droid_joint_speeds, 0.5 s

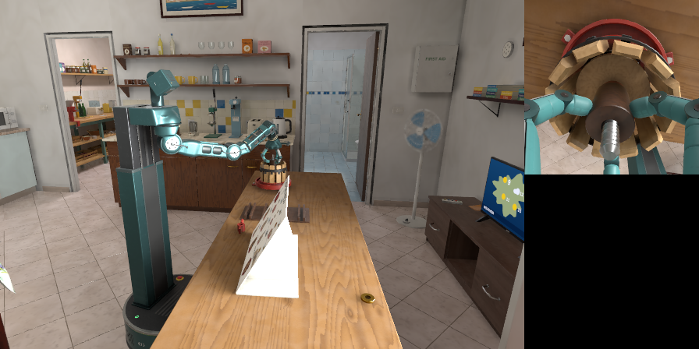R joints -51 71 53 23 -89 153, 438 521 150, -2 3 -100, -7 -100 -2, 45, tips 0 -32 138, 26 15 136, -26 15 136. Torso joints 548. Base. Camera 1108 -1302 635, -36 89 -28, 93 38 0

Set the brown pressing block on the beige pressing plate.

[0.00, 0.00, 0.00, 0.00, 0.00, 0.00, 0.56, 0.000, -0.017, 0.017, 0.020, 0.012, 0.023, -0.020, 0.012, 0.022, 0.000, 0.000, 0.000, 0.000]
